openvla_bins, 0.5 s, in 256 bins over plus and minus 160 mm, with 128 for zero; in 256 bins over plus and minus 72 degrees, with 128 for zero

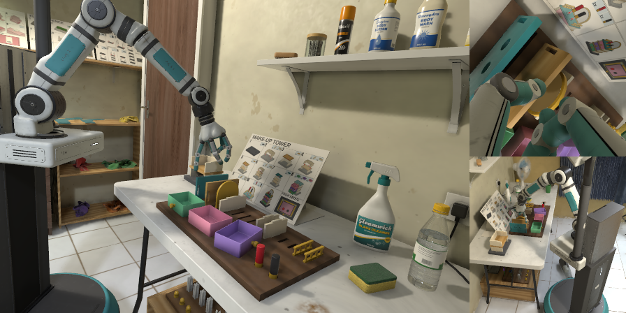R -53 12 1062, 33 92 20, 48 2 -88, 22, tips 0 -17 147, -20 7 93, 12 16 147, -12 16 147, -98 -32 140. Base. Camera 1153, 10 -97 -20

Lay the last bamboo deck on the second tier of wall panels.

132 170 113 125 123 123 36 128 128 128 128 128 128 128 128 128 128 128 128 128 128 128 128 128 128
